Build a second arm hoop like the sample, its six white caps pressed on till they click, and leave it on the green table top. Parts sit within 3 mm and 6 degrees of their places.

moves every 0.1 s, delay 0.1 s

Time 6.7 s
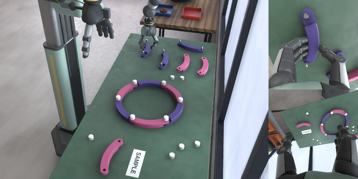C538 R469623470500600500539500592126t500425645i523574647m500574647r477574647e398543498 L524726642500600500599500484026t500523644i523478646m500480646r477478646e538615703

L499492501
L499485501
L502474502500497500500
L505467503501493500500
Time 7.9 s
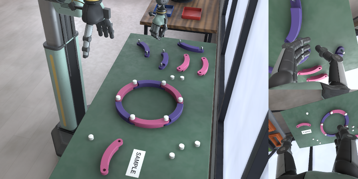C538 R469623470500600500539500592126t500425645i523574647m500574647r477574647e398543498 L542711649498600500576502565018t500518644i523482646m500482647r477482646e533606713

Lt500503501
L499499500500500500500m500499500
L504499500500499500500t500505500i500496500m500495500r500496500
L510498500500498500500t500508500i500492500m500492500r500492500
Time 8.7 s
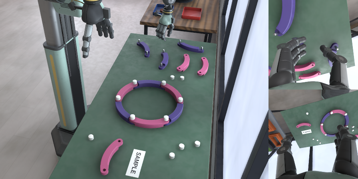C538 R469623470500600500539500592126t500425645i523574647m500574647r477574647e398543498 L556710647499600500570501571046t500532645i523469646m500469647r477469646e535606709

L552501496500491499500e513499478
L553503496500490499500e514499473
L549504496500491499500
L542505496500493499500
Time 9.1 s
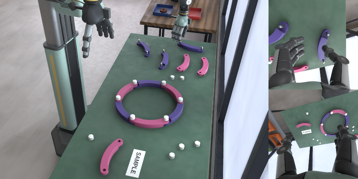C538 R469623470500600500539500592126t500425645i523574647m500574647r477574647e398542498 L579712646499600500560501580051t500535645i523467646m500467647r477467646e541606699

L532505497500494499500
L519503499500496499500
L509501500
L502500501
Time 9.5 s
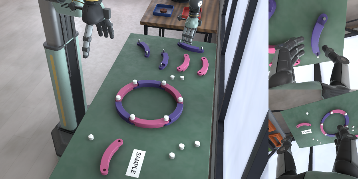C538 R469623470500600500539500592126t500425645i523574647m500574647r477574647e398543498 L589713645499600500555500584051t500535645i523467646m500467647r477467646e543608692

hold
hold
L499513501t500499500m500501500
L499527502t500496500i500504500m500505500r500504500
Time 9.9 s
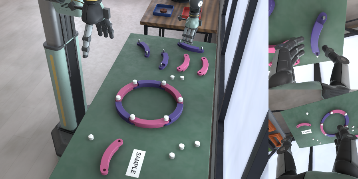C538 R469623470500600500539500592126t500425645i523574647m500574647r477574647e398543498 L589716645500600500555500584051t500535645i523466646m500467647r477467646e543609691

L499530502t500493500i500507500m500508500r500507500
L500524501t500490500i500511500m500511500r500511500
L499515501t500488500i500512500m500512500r500512500
L499506500t500488500i500511500m500507500r500511500
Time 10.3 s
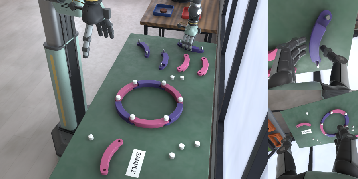C538 R469623470500600500539500592126t500425645i523574647m500574647r477574647e398543498 L589726646500600500555500584033t500527645i523476646m500476647r477476646e544615689

Lt500495500i500505500m500506500r500505500
Lt500502500i500505500m500501500r500504500
Lt500494498i500502499m500505498r500502499
Lt500487495i500505498m500507497r500505498
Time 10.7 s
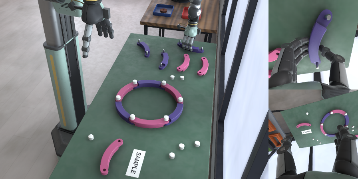C538 R469623470500600500539500592126t500425645i523574647m500574647r477574647e398543498 L589727645500600500555500584028t500525645i523481647m500480647r477481647e544615689

Lt500482494i500506498m500509497r500506498
L499498501i500506498r500506498
L499492501i500507498m500510498r500507498
L498484500
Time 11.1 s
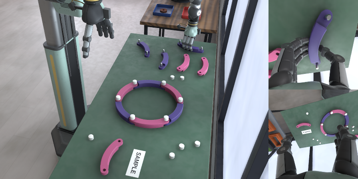C538 R469623470500600500539500592126t500425645i523574647m500574647r477574647e398543498 L589726646500600500555500584025t500522645i523481646m500480647r477481646e543615689

L495472498m500510497e500484505
L490465496500502500500e498479508
L479469491500505500500e498484509
L467480485500507500500e498489507
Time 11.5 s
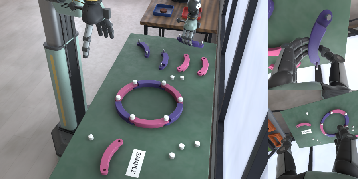C538 R469623470500600500539500592126t500425645i523574647m500574647r477574647e398543498 L584714643500600500558500582025t500522645i523481646m500480647r477481646e543607694

L455487479500509500500
L448492475500511501500
L445495473500512501500
L445496472500512501500
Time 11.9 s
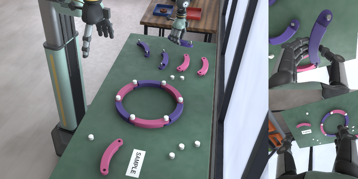C538 R469623470500600500539500592126t500425645i523574647m500574647r477574647e398542498 L563710632500600500570500571025t500522645i523481646m500480647r477481646e542606694

L445498472499512501500
L444499473499512501500e507501479
L444501473500512501500e508502471
L446502473500512501500e508506466
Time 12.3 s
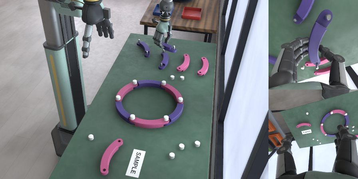C538 R469623470500600500539500592126t500425645i523574647m500574647r477574647e398543498 L539710619499600499582501557025t500522645i523481646m500480647r477481646e545607685

L446503473499512501500e506508460
L446505474499512501500e505510458
L452510477500511501500e503515458
L462516482500508501500e500517463
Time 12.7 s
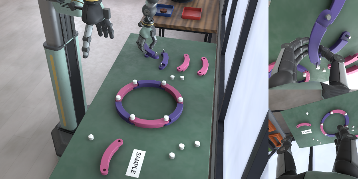C538 R469623469500600500539500592126t500425645i523574647m500574647r477574647e398543498 L516713607498600500591502542025t500522645i523481646m500480647r477481646e547611667

L476523488499505501500
L487528495499503500500
L495523499
L499514501
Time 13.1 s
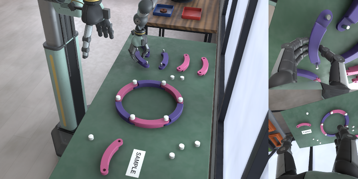C538 R469623469500600500539500592126t500425645i523574647m500574647r477574647e398542498 L509723603498600499593503537025t500522645i523481646m500480647r477481646e546620659

L499506501
L499501501
hold
hold
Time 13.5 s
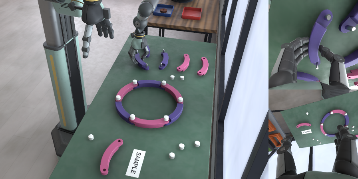C538 R469623469500600500539500592126t500425645i523574647m500574647r477574647e398543498 L509725603498600499593503537025t500522645i523481646m500480647r477481646e546621659

L500501501
L500502500500499500500
L500502499
L501502499501499499500
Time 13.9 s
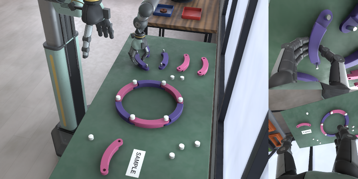C538 R469623470500600500539500592126t500425645i523574647m500574647r477574647e398543498 L510726603497600499592503538025t500522645i523481646m500480647r477481646e546622659

hold
hold
hold
hold
hold
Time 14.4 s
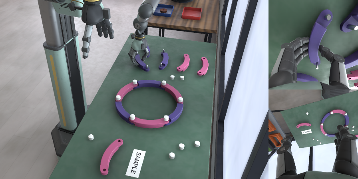C538 R469623469500600500539500592126t500425645i523574647m500574647r477574647e398543498 L510727603498600500592502538025t500522645i523481646m500480647r477481646e546622658

L499500501t500489496i500505498m500508497r500505498
L499501501t500496499i500502499m500503499r500502499
Lt500501500i500499500m500499500r500499500
hold
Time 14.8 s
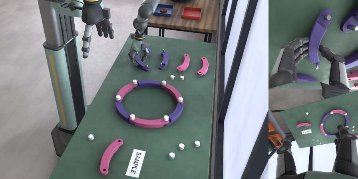C538 R469623469500600500539500592126t500425645i523574647m500574647r477574647e398543498 L510727603498600500592502539027t500523645i523480646m500479647r477480646e546622658

Lt500501500i500499500m500499500r500499500
L500498501t500501500i500499500m500499500r500499500
L500492502t500503500i500497500m500497500r500497500
L500485503t500507500i500493500m500493500r500492500
L501474506t500510500i500489500m500490500r500489500
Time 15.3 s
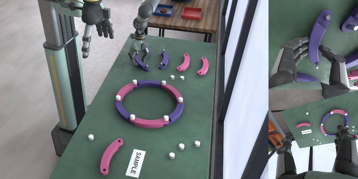C538 R469623469500600500539500592126t500425645i523574647m500574647r477574647e398543498 L510725603498600500592501538031t500526645i523478647m500477647r477478646e546620658

L502467513t500510500i500489500m500490500r500489500e504475513
L506472527500501500500t500506500
L510482540500502499500
L514491554500503499500
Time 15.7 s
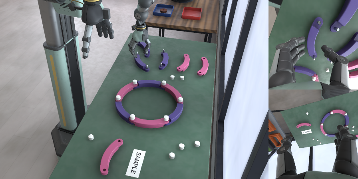C538 R469623469500600500539500592126t500425645i523574647m500574647r477574647e398543498 L512713611499600500593501538050t500535645i523467647m500467647r477467647e547611671

L516497562500504499500
L515501560e481495571
L513503550500502500500e478495559
L509503535500502499500
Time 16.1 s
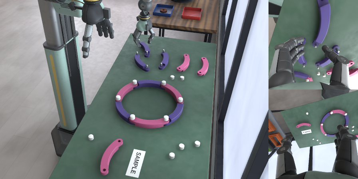C538 R469623470500600500539500592126t500425645i523574647m500574647r477574647e398543498 L519712636500600499594501534051t500535645i523466647m500466647r477466647e539609701

L505502521
L502501510501501500500
hold
hold
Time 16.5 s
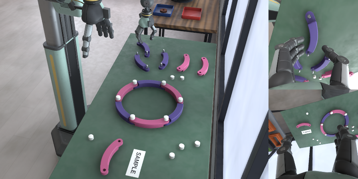C538 R469623470500600500539500592126t500425645i523574647m500574647r477574647e399543498 L521713644500600500595500531051t500535645i523466647m500466647r477466647e536609708

hold
L499514500t500498500i500502500m500502500r500502500
L499527500t500495500i500505500m500506500r500505500
L500529501t500491500i500509500m500509500r500509500
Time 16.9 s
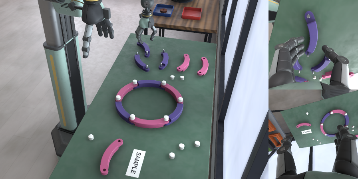C538 R469623470500600500539500592126t500425645i523574647m500574647r477574647e398543498 L521718644500600500595500532050t500534645i523467647m500466647r477467647e536612706

L500524500t500489500i500511500m500511500r500511500
L499515500i500508500m500508500r500508500
L499506500t500495499i500502500m500503499r500502500
Lt500499500i500501500m500502500r500501500
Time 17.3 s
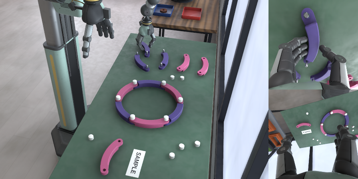C538 R469623470500600500539500592126t500425645i523574647m500574647r477574647e398542498 L521726644500600500595500531030t500525645i523477647m500477647r477477647e537617705

L499500501i500504500m500504500
Lt500496499i500503499m500503499r500503499
Lt500489497i500506499m500505499r500506499
Lt500483494i500507497m500507497r500509497
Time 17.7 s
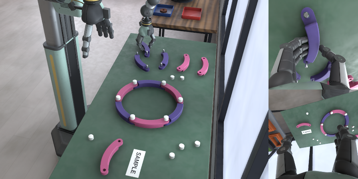C538 R469623470500600500539500592126t500425645i523574647m500574647r477574647e398543498 L521727644500600500595500531028t500525645i523478647m500479647r477477646e537617705

L499498501i500507498r500508498
L499492501i500508498m500508498r500509498
L500485501i500509498
L502474502500497500500e500482505
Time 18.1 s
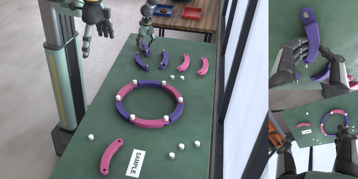C538 R469623470500600500539500592126t500425645i523574647m500574647r477574647e398543498 L521725644500600500595500531025t500523644i523478646m500480646r477477646e536615706

L505467503500493500500
L513471505500485500500
L521483508500476501500
L529491510500468501500
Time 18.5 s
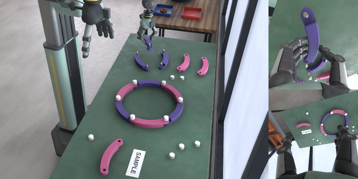C538 R469623470500600500539500592126t500425645i523574647m500574647r477574647e398543498 L525713646500600500588500547025t500523644i523478647m500480647r477478647e534608711

L534496511500463501500
L535499512500461500500
L534502512499461500500e495498507
L529507511499466500500
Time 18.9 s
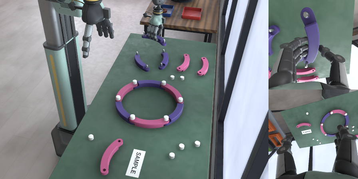C538 R469623470500600500539500592126t500425645i523574647m500574647r477574647e398543498 L540712651499600499549501587025t500523644i523478647m500480647r477478647e531607716

L524513508500473500500
L515522505500483500500
L508527502499491499500
L502523501
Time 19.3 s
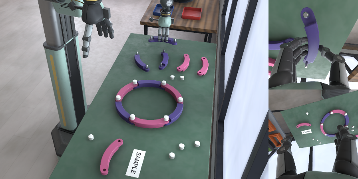C538 R469623470500600500539500592126t500425645i523574647m500574647r477574647e398543498 L549720654499600499516502599025t500523644i523478647m500480647r477478647e531611715

L499515501
L498507501500500500500
hold
hold
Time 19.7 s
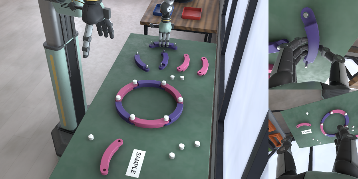C538 R469623470500600500539500592126t500425645i523574647m500574647r477574647e398543498 L550726654499600498514502599025t500523644i523478647m500480647r477478647e532613714

hold
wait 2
L500499499
hold
hold
